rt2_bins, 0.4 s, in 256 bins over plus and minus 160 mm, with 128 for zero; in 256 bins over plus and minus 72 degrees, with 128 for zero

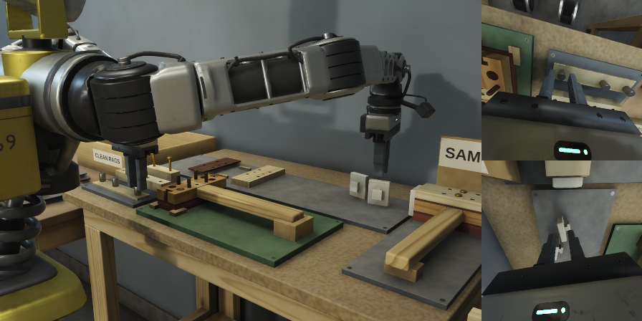R 599 -311 949, 0 0 -100, -98 -21 0, 25. L 291 125 903, 0 0 -100, 0 100 0, 26. Base. Camera -303 -725 1220, 72 65 -26, 67 -75 -1

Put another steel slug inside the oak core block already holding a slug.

0 128 128 128 128 128 128 198 128 126 132 128 128 128 255 128 128 128
